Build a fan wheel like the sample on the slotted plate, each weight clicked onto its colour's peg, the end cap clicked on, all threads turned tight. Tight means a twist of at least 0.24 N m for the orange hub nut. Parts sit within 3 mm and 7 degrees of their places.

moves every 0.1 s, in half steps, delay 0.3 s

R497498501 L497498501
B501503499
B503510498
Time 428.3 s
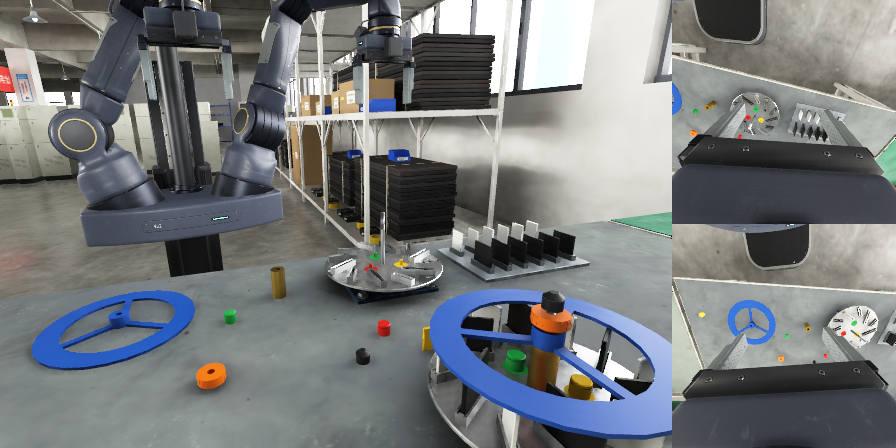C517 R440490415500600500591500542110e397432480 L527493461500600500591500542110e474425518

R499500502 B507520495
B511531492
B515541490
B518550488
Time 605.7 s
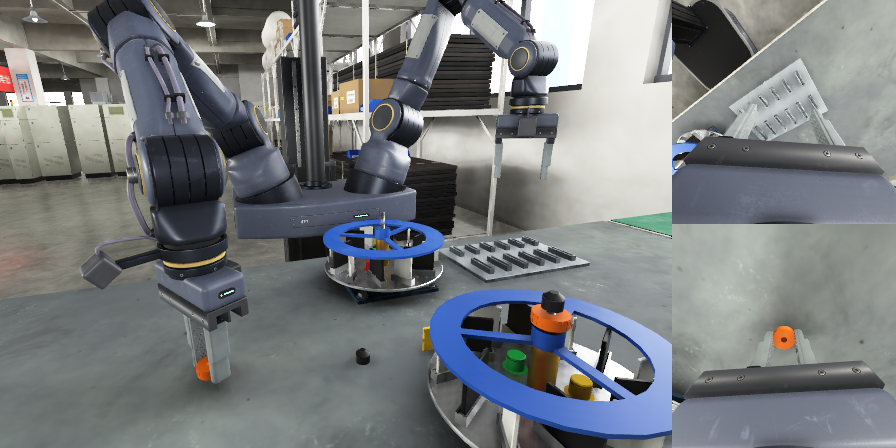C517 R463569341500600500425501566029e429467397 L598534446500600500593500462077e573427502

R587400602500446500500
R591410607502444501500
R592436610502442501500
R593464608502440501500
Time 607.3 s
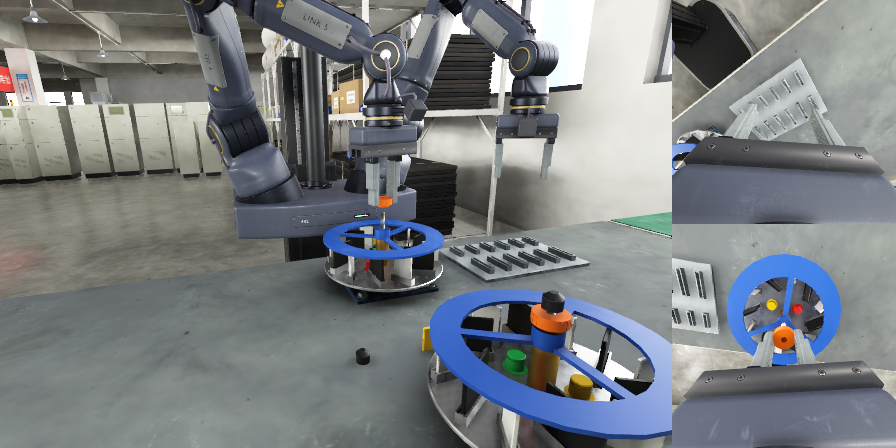C517 R521537408500600500414500449029e450443414 L599534446500600500592500462077e573427502

hold
hold
hold
hold
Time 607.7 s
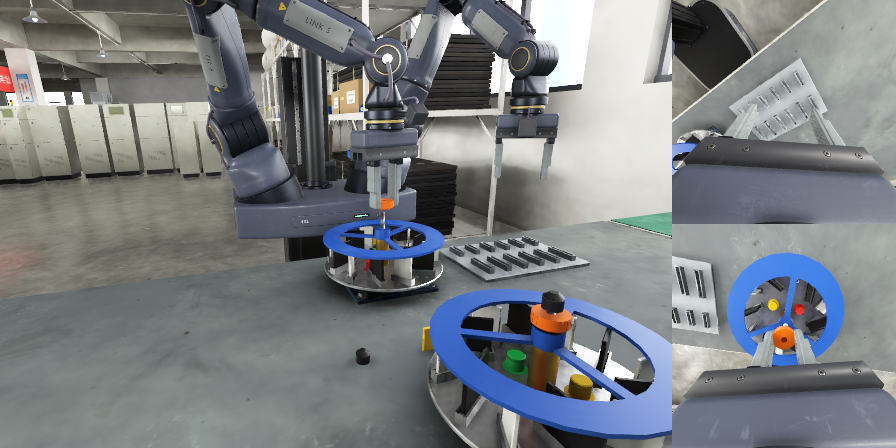C517 R521538408500600500414500449029e451444413 L599534446500600500593500462077e573427502

hold
R497500501
R496500499
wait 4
R496502502
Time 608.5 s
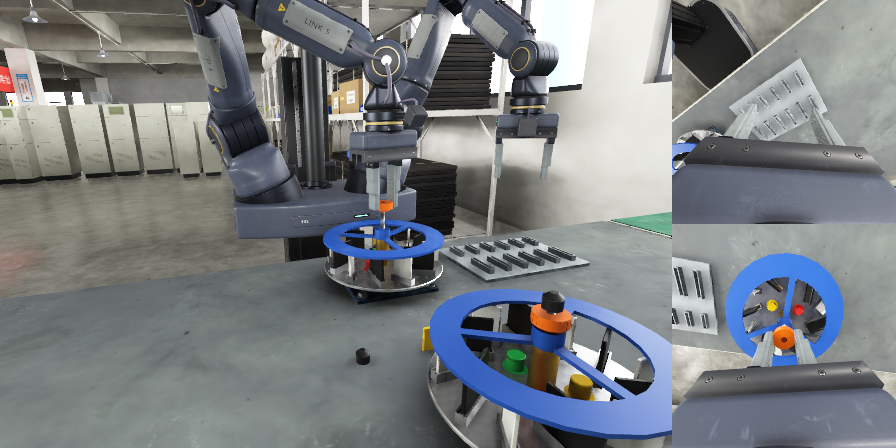C517 R521539408500600500414500449029e451444413 L599534446500600500593500462077e573427502

R496504502
R496508502500496500500
R499508502500492500500
R499508502500486500500
R497510501500484500500
R497510501500486500500
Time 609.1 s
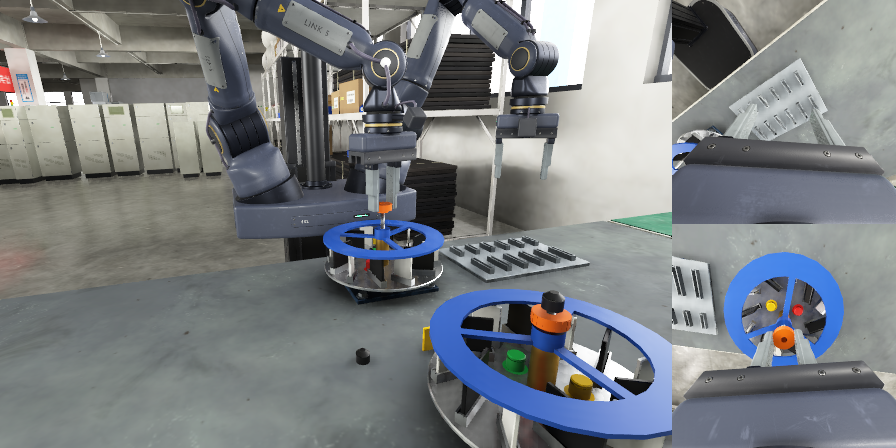C517 R520540408500600500414500448029e451444413 L599534446500600500593500462077e573427502

R497512501500492500500
R497512501498494499500
R497512501500496500500
R497510501500496500500
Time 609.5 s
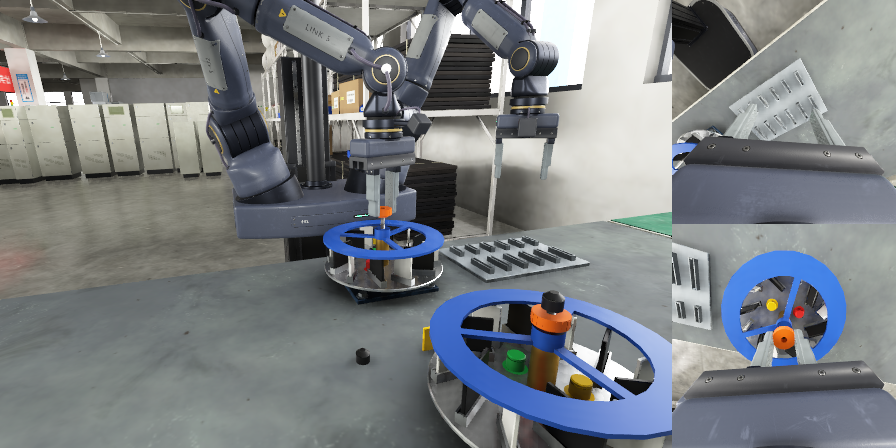C517 R520542408500600500420500440029e452446412 L599534446500600500593500462077e573427502

R499510502500494500500
R497510501
R497510501500496500500
hold
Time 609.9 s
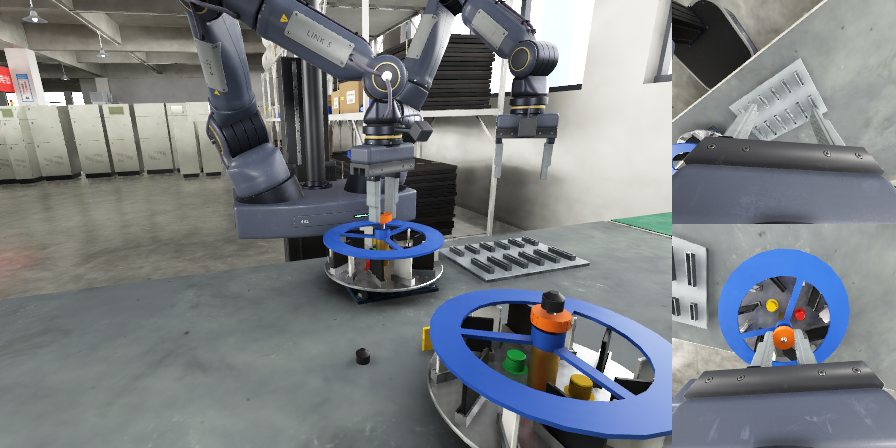C517 R520544408500600500422500437029e452447411 L599534446500600500593500462077e573427502

R497498501500500500500
hold
hold
hold
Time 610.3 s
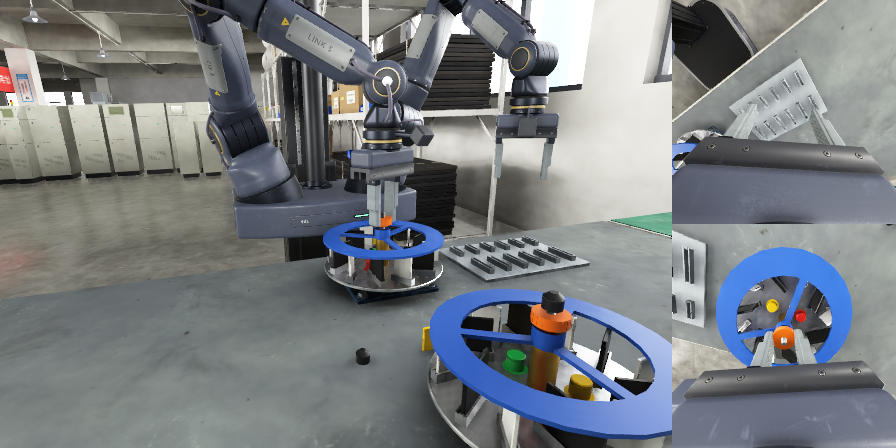C517 R521546408500600500424500435029e453448410 L599534446500600500593500462077e573427502

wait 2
R497498501500546500500
R497498501498594499500
R497498501498618499500
R497498501500618500500
R497498501498618499500
R497498501498618499500
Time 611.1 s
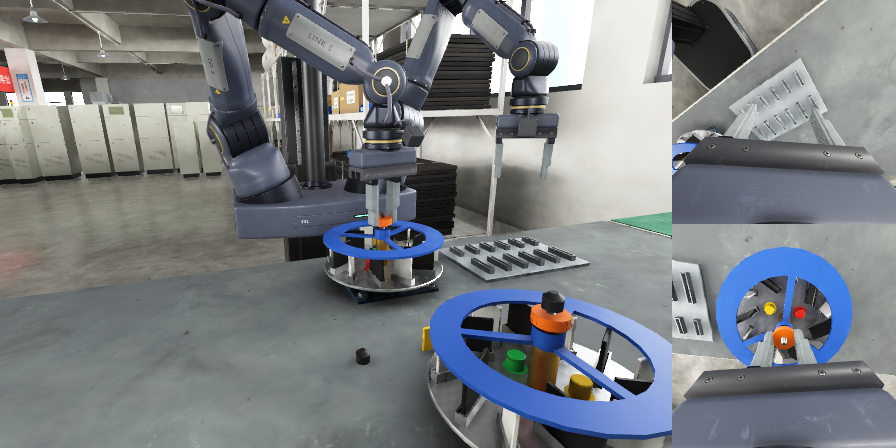C517 R521546408500600500404500471029e455444413 L599534446500600500593500462077e573427502

R496498499500620500500
R496498499499620502500
R496498499497618501500
R496498499498618499500
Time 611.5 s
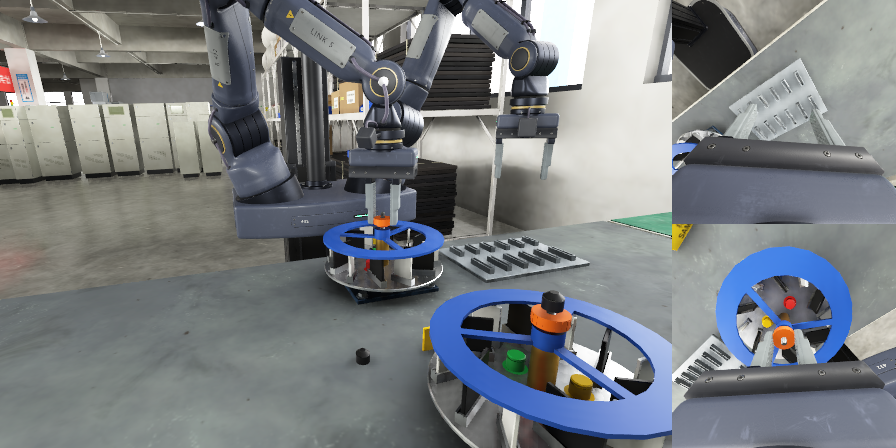C517 R521546408500600500409500542029e458441418 L599534446500600500593500462077e573427502

R496498499500618500500
R496498499499618502500
R494498501499622502500
R494498501499620502500
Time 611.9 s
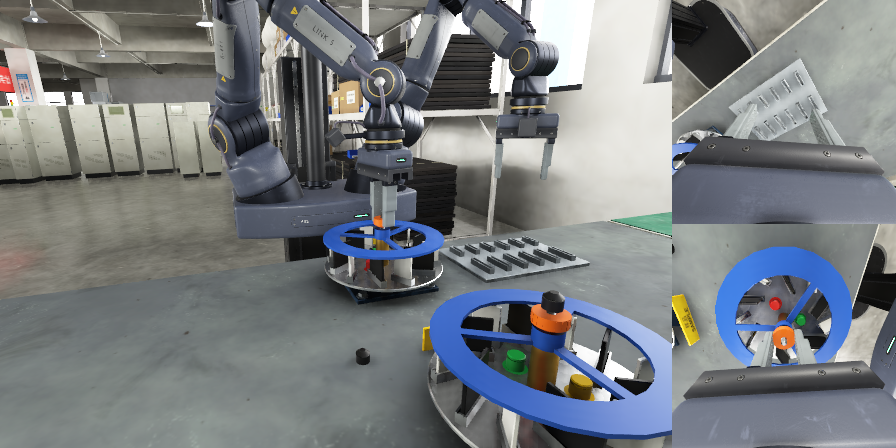C517 R521546408500600500470500596029e462437424 L599534446500600500593500462077e573427502

R496498502499618502500
R496498502499618502500
R496498502499618502500
R496498502499620502500
